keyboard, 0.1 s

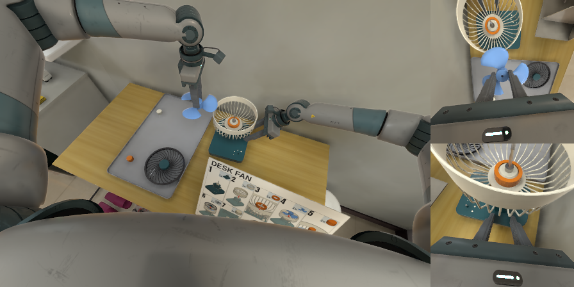R 156 685 441, -58 80 12, 20 0 98, 46. L -69 481 465, -1 100 0, -17 0 -99, 35. Base. Head 6 60. Camera 1510, 0 87 49, 100 0 0

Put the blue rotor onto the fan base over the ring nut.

L> d25 r1 s2 q4 x10
